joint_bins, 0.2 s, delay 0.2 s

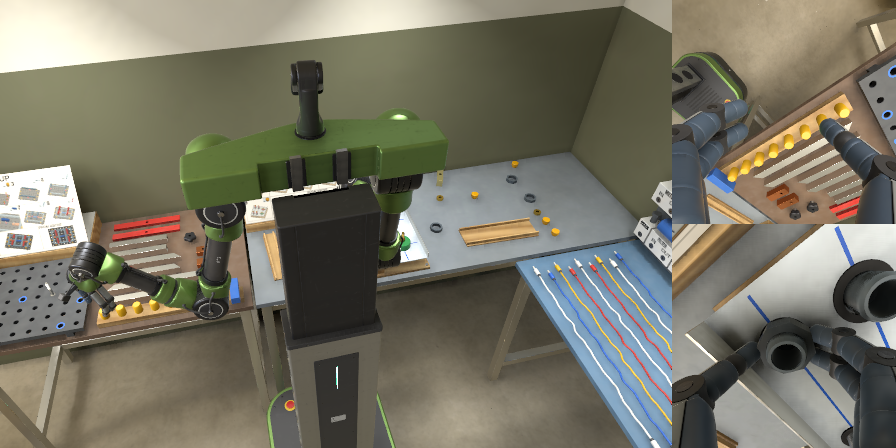R joints 3 4 98 35 -83 119, 521 -179 75, -1 0 -100, -50 -87 1, 41, tips 0 -28 145, 12 30 146, -12 29 146. L joints 86 8 126 24 -100 153, 151 635 261, 0 0 -100, 67 74 0, 64, tips 0 41 145, 12 -40 146, -12 -40 146. Torso joints 718. Base. Camera -907 151 1423, 72 -15 -68, -23 -97 -2

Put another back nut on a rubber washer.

127 126 131 125 134 135 50 128 128 128 128 127 128 128 127 128 128 128 128 128 128 128 129 128 128 128 128 128 128 128 128 128 128 128 128 128
